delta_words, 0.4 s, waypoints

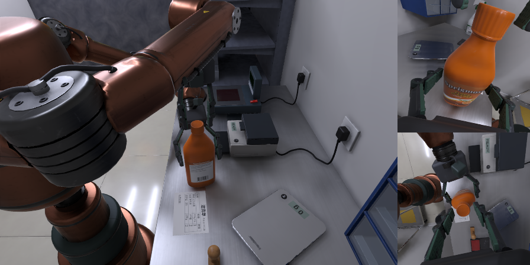R -24 376 523, 0 100 0, 99 0 14, 58. L -23 529 519, 17 52 -84, -98 0 -19, 113. Camera 640, -3 63 78, 100 5 0

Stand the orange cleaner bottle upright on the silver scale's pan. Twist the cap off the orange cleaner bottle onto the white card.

R down 11 away 1 tipaway 0 close 40 L down 2 near 1 tipaway 0 close 25
